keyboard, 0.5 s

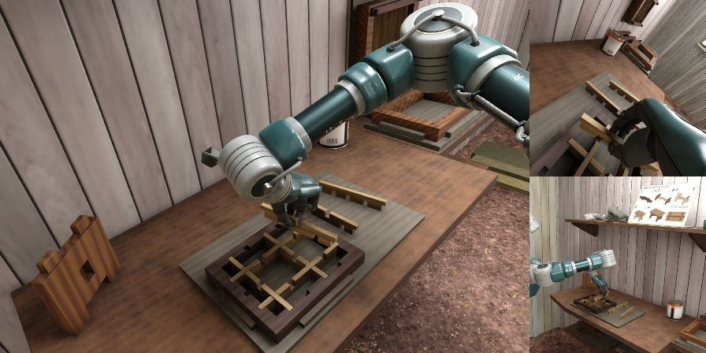R 10 445 524, 1 100 8, 60 -7 80, 5, tips 15 38 124, 24 58 125, 6 58 125, -10 43 56, -22 41 51. Base. Camera 544, -5 55 83, 100 9 0

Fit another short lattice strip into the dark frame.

> d14 f19 s1 e8 x5
